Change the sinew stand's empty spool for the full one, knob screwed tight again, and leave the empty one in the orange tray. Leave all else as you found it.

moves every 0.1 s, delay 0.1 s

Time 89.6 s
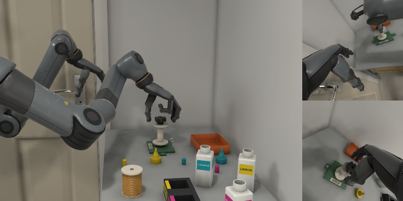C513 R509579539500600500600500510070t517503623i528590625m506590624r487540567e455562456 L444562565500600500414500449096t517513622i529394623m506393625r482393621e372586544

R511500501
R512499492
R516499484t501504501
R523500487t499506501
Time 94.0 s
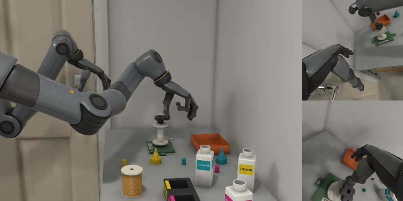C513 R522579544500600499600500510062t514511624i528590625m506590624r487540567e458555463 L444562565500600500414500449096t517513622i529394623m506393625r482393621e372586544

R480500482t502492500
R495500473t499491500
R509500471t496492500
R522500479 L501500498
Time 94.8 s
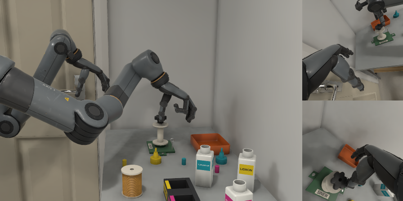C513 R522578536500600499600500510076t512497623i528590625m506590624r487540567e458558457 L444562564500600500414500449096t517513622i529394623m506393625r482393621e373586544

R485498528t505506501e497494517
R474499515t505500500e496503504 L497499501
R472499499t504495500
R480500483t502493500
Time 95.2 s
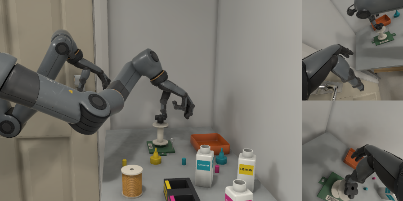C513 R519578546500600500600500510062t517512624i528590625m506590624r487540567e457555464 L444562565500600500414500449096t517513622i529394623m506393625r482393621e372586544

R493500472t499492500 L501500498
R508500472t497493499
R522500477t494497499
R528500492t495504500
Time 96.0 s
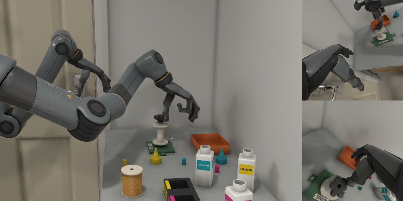C513 R524578538499600499599501513071t515503623i528590625m506590624r487540567e458556458 L445562564500600500414500449096t517513622i529394623m506393625r482393621e372586544

R505499492501486499500t502512500i499488500m500488500
R490500481501486500500i499489500m500488500
R469500480500485501500t500510500i499494500m500495500e496516463
R457499497500485500500t500502500i500495500m500495500e495513476
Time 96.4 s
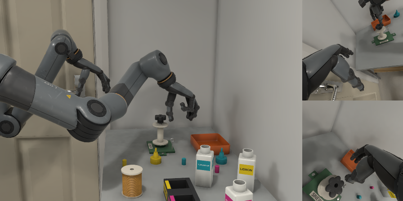C513 R524578537500600500594500534049t517514624i527580625m506579625r487540567e459558452 L444562565500600500414500449096t517513622i529394623m506393625r482393621e372586544

R457497515500486500500t500502500i500496500
R473498515500492501500t500499500i500499500m500499500
R491500507t501505499i500498499m500498499r500500499
Rt501510499i500496499m500497499r500500497
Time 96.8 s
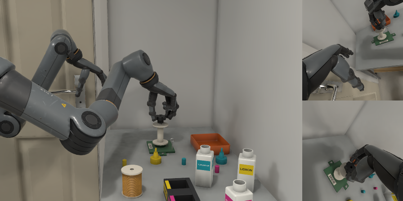C513 R508577539500600500586500551042t516516624i526575625m506575625r487540567e457562447 L444562565500600500414500449096t517513622i529394623m506393625r482393621e372586544

R501500499500500500500t501514498i500494499m500494499
Rt501509499i500497500m500497500r500500497
R501500501t501510499i500498500m500498500r500500497
Rt501510498i500498500m500497499r500500497
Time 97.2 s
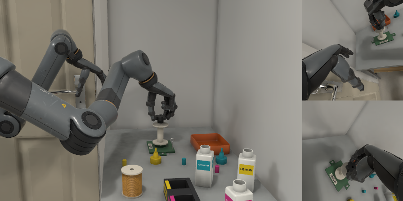C513 R507578539500600500586500551035t517520623i526570624m506572624r487540564e457562447 L444562565500600500414500449096t517513622i529394623m506393625r482393621e372586544

R502498501t501514498i500495500m500494499r500500497
R502496501r500500497
Rm500494499
R501497501t501514497i500497499r500501497
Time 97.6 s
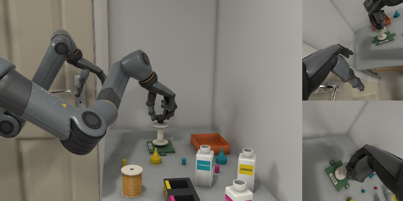C513 R507577539500600500586500551034t517520624i526569624m506571624r487540560e457562447 L444562565500600500414500449096t517513622i529394623m506393625r482393621e372586544

Rt501515497
hold
R501499500500497500500r500501499
R501499501500486500500
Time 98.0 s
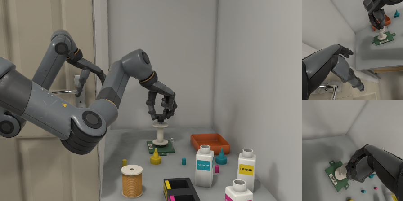C513 R507577539500600500586500551033t517520624i526569624m506571625r487541557e457562447 L444562565500600500414500449096t517513622i529394623m506393625r482393621e372586544

R501499501500473500500
R501498500501467500500
R501498501501466500500
R501498501501465500500
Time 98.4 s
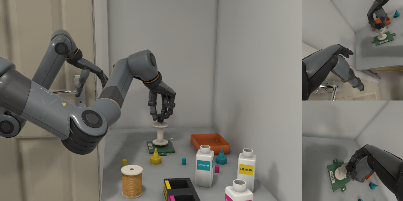C513 R507577539500600499565501576033t517520624i526569624m506571625r487542557e459560443 L444562565500600500414500449096t517513622i529394623m506393625r482393621e372586544

R501498501501468500500
R501498502501480500500
hold
hold
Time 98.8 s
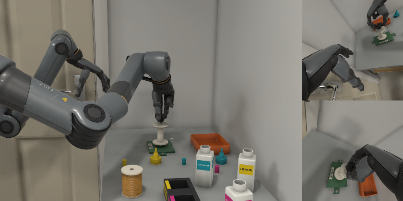C513 R507576539500600499528501596033t517520624i526569624m506571625r487542557e461556442 L444562565500600500414500449096t517513622i529394623m506393625r482393621e372586544

R500499502501500500500
R500497501
R500490501
R498483501500500500500
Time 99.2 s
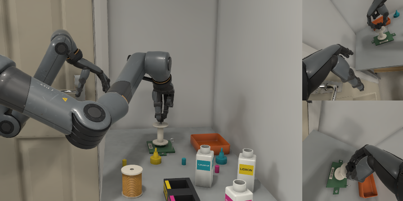C513 R507576539500600500526500596033t517520624i526569624m506571625r487542557e461556442 L444562565500600500414500449096t517513622i529394623m506393625r482393621e372586544

R483482500
R467486498t501508499i500497500m500495498r500501500
R458493496
R455500496t501510498i500496499m500494498
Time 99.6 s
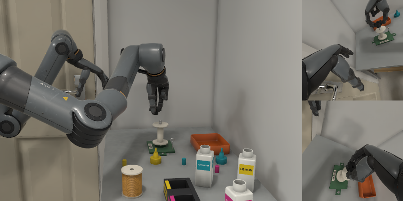C513 R500570539500600500526500596033t517521623i526570624m506572625r487542557e461556440 L444562565500600500414500449096t517513622i529394623m506393625r482393621e372586544

R456509497t501512498i500495499m500493498
R461517497
R473529498
R484539499
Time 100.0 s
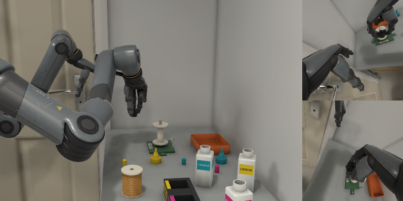C513 R482573538500600500526500596033t517521623i526570624m506572624r486543557e457562435 L444562565500600500414500449096t517513622i529394623m506393625r482393621e372586544

R493545499t501510498i500496499m500494498
R498545500t501508499i500497500m500495499
R499539500
R500531500
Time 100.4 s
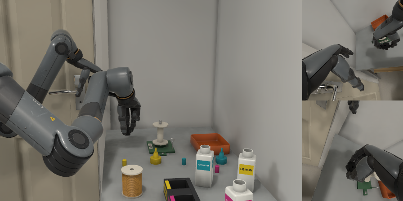C513 R478591537500600500526500596033t517521623i526570624m506572624r486543557e451569431 L444562565500600500414500449096t517513622i529394623m506393625r482393621e372586544

R500522500i500497499
R500514500
hold
R500501500
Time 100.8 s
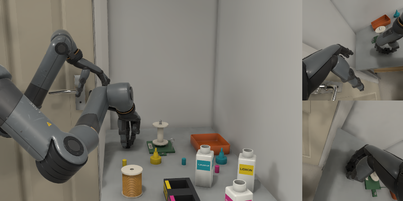C513 R478601538500600500526500596034t517520624i526570625m506572625r486543557e448572430 L444562565500600500414500449096t517513622i529394623m506393625r482393621e372586544

hold
hold
Rt500504499i500499499m500497499
Rt500501500i500500501m500499500
Rt500499500i500501500m500501500
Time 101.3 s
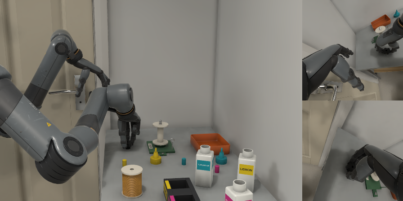C513 R478602538500600500526500596034t517520624i526570624m506572624r486543557e448572430 L444562565500600500414500449096t517513622i529394623m506393625r482393621e372586544

Rt500498500i500502500m500502500
Rt500498500i500503500m500503500
Rt500497500i500503500m500503500
Rt500496500i501506500m500505500r500499504
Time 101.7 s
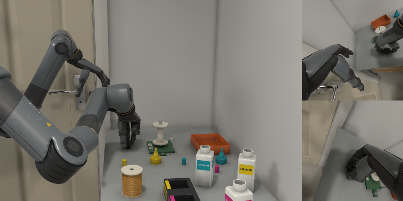C513 R478602538500600500526500596039t517518624i526572625m506574625r486543557e448572430 L444562565500600500414500449096t517513622i529394623m506393625r482393621e372586544

Rt500497500r500499505
Ri500504500r500499505
R500500500i500502500r500499505
R500493500t500496500i500505500m500504500r500499505
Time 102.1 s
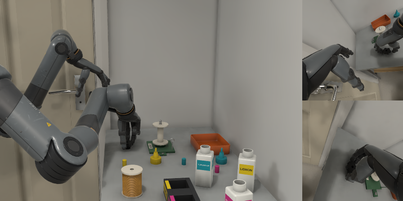C513 R478602538500600500526500596047t517515624i526578625m506579625r487542562e448572430 L444562565500600500414500449096t517513622i529394623m506393625r482393621e372586544

R500480500t500491500i501510500m500510500r500499504
R501466500500503500500t500489500i501511500m500511500
R501457500500506500500t500492500
R505454500500509500500
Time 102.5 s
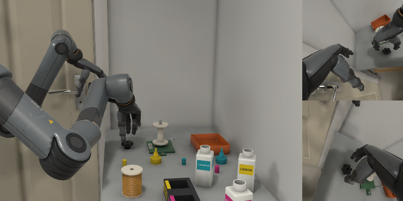C513 R478591537500600500529500596065t517506624i527588625m506588625r487541566e450570431 L444562565500600500414500449096t517513622i529394623m506393625r482393621e372586544

R512455501500512500500
R524464502500514500500
R536477503499514500500
R543489503499513500500
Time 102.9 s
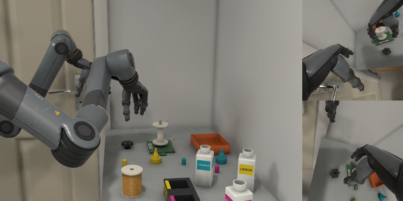C513 R485574538500600500546500589070t517504624i527589625m506590625r487541566e455565436 L444562565500600500414500449096t517513622i529394623m506393625r482393621e372586544

R546496503500513500500
R541499502500511500500
R531500502500509499500
R520500501501506499500
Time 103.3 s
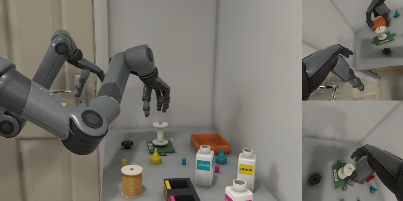C513 R504572539499600499561501579070t517503624i527589625m506590625r487541566e459560442 L444562565500600500414500449096t517513622i529394623m506393625r482393621e372586544

hold
R502500500
hold
hold
R499513500
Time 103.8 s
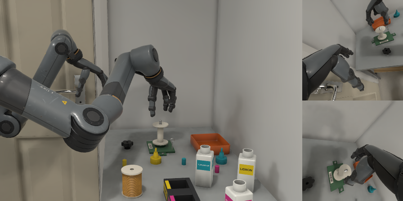C513 R507572539500600500564500577070t517503624i527589625m506590625r487541566e459559443 L444562565500600500414500449096t517513622i529394623m506393625r482393621e372586544

R499525500
R500531500
R500530499t500502500i500497500m500497500
R499524500t500505500i499494500m500495500
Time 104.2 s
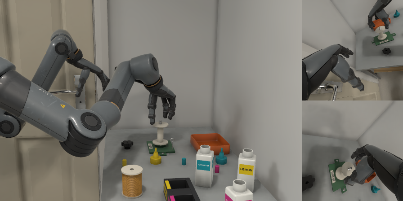C513 R507581539500600500564500577070t517503624i527589625m506590625r487541566e457562442 L444562565500600500414500449096t517513622i529394623m506393625r482393621e372586544

R499517500m500495500
R500508500t500504500i499495500m500495500
Rt500504500i500495500m500495500
Rt500504500i500495500m500495500
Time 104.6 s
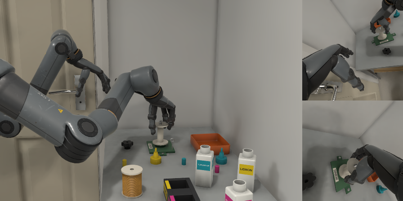C513 R507589539500600500564500577060t517508624i527584625m506585625r487541566e455564441 L444562565500600500414500449096t517513622i529394623m506393625r482393621e372586544

R500500500t500504500i500495500m500495500
Rt500504500i500495500m500495500
Rt500504500i500495500m500495500
Rt500504500i500495500m500495500
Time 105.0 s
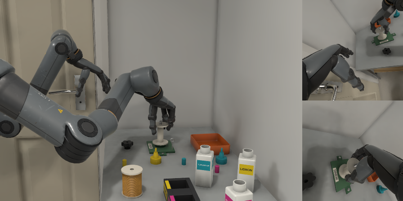C513 R507589539500600500564500577049t517512624i526578625m506579625r487541566e455565441 L444562565500600500414500449096t517513622i529394623m506393625r482393621e372586544

Rt500504500i500495500m500495500
Rt500504500i500495500m500495500
Rt500504500i500495500m500495500
Rt500505500i500495500m500495500
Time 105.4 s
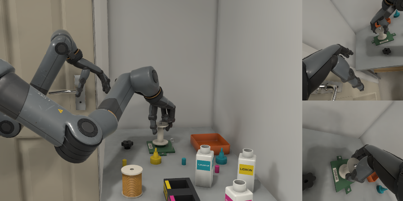C513 R507589539500600500564500577039t517517624i526572625m506573625r487541566e455565441 L444562565500600500414500449096t517513622i529394623m506393625r482393621e372586544

Rt500499500i500495500m500495500
Rt500499500i500501500m500495500
Ri500501500m500495500
Rm500495500
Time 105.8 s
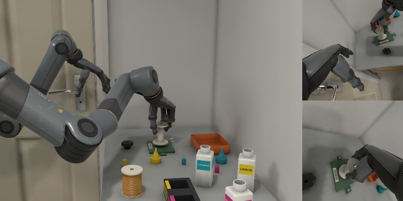C513 R507589539500600500564500577035t517516624i525568625m506567625r487541566e455565441 L444562565500600500414500449096t517513622i529394623m506393625r482393621e372586544

Rm500495500
R500494500m500495500e504495499
R500485500m500495500
R500472500t500507499i500497499m500499499
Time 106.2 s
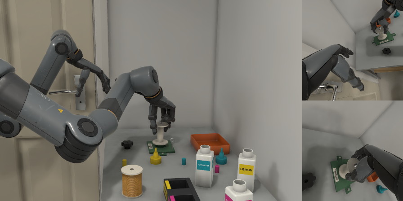C513 R507588539500600500564500577033t517516624i526570625m506562625r487541566e456564441 L444562565500600500414500449096t517513622i529394623m506393625r482393621e372586544

R500460500t501512498i500495499m500497498r500500498
R500453500t501517497i499493498m500495497r500500497
R502451500499500500500t501514498m500494497
R516461500t500509499i500495499r500500497
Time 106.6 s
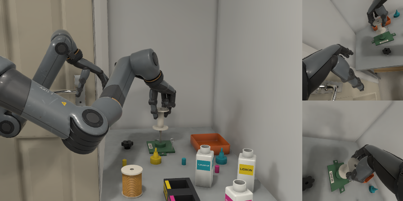C513 R507573539500600500564500577027t517521623i525568624m506561625r487541565e460558443 L444562565500600500414500449096t517513622i529394623m506393625r482393621e372586544

R534477499t500506500i500496500r500500497
R546493499500499500500t500507499
R549505499t500509499r500500497
R547516499501499500500t501512498i500495499m500494498
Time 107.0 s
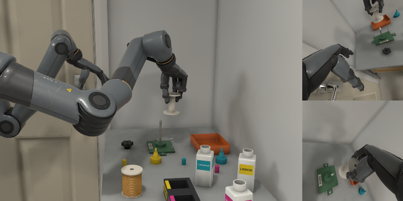C513 R520562539500600499564501577027t517520623i525567624m506561624r487541561e464549448 L444562565500600500414500449096t517513622i529394623m506393625r482393621e372586544

R544523499r500501497
R540530499500499499500i500494498
R536534499m500493497r500501498
R528533499500499499500i500495499r500501499
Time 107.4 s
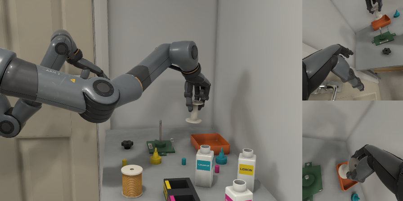C513 R539570538499600500562501578026t517521623i525567624m506561624r487541558e465543456 L444562565500600500414500449096t517513622i529394623m506393625r482393621e372586544

R521526499
R512516500
R504506500
Rt501510499r500501499
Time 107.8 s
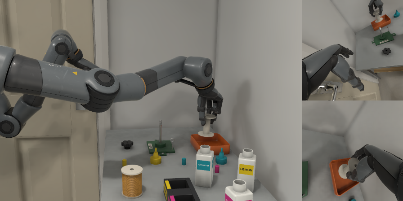C513 R549581538499600500562501579026t517521623i525567624m506561624r487542557e464539464 L444562565500600500414500449096t517513622i529394623m506393625r482393621e372586544

Rt501507499i500497499m500495498
R500501500
R500508500
R499518499i500497500
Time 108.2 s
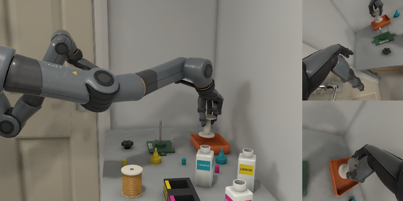C513 R549582538500600500562500579026t517521623i525567624m506561624r486543556e464540464 L444562565500600500414500449096t517513622i529394623m506393625r482393621e372586544

R499523498
R500522498
R500517499
R499512499t500507499
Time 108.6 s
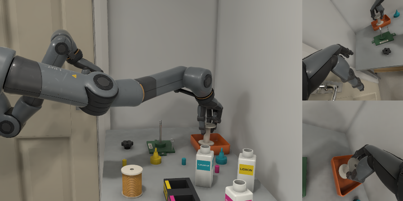C513 R549590537500600500562501579026t517521623i525568624m506561624r486543556e463542465 L444562565500600500414500449096t517513622i529394623m506393625r482393621e372586544

R499506500t500503500i500498500m500498500
Rt500499500i500501500m500501500
hold
Rt500499500i500502500m500502500
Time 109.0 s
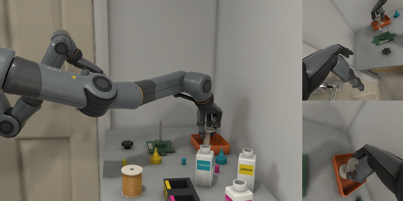C513 R548593537500600500562500579028t517520623i525568624m506561624r486543556e463543465 L444562565500600500414500449096t517513622i529394623m506393625r482393621e372586544

R500502500t500499500i500502500m500502500
Rt500497500i500504500m500504500
Rt500490500i501510500m500516500r500498504
R500499500t500486500i501515500m500519500r500497506
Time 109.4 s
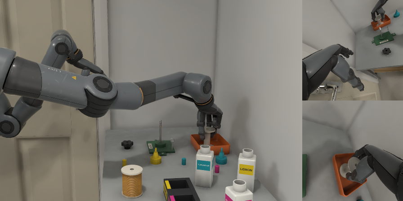C513 R549594537500600500562500579033t517518623i526571624m506564624r486543556e463544465 L444562565500600500414500449096t517513622i529394623m506393625r482393621e372586544

Ri501514500m500519500r500498507
Rt500495500r500499506
Rt500500501m500506500r500500505
hold
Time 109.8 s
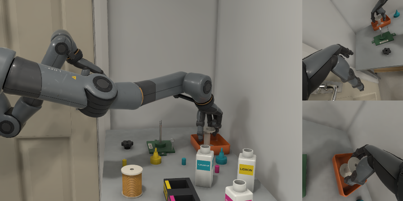C513 R549594537500600500562500579064t517505623i527586625m506585624r487540563e463543465 L444562565500600500414500449096t517513622i529394623m506393625r482393621e372586544

Rt500501500
hold
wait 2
R500484500
R500466499500499500500t500497500i500503500m500503500
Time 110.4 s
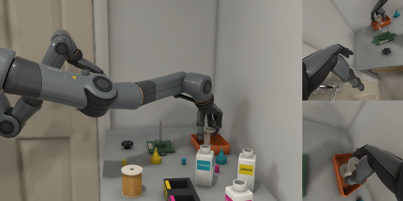C513 R549594537500600500562500579064t517506623i527587625m506587624r487541566e463543465 L444562565500600500414500449096t517513622i529394623m506393625r482393621e372586544

R497453496500497500500
R493452491500495500500
R484462479500494500500e507504463
R474477466500494500500
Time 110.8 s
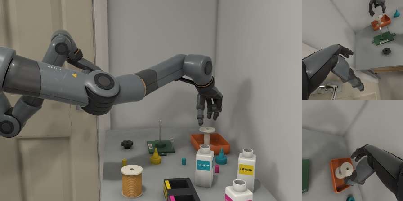C513 R547576535500600500558500581069t517504623i527590625m506590624r487541566e465541460 L444562565500600500414500449096t517513622i529394623m506393625r482393621e372586544

R468490457500494501500
R467497455500493501500
R466500456500493501500
R466501456500493501500
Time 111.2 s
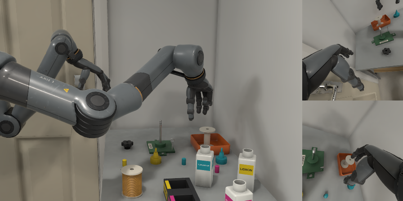C513 R535570519501600500551499586069t517504623i527590625m506590624r487541566e464549436 L444562565500600500414500449096t517513622i529394623m506393625r482393621e372586544

R466501456500493501500
R466501455500493502500
R466501455500493502500
R466500456500493501500
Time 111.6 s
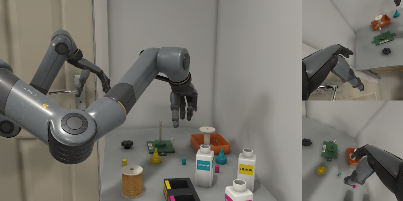C513 R520570500501600500542499591069t517504623i527590625m506590624r487541566e456555415 L444562565500600500414500449096t517513622i529394623m506393625r482393621e372586544

R466500456499493501500
R466501456499493501500
R466503456500493501500
R466506456500493501500
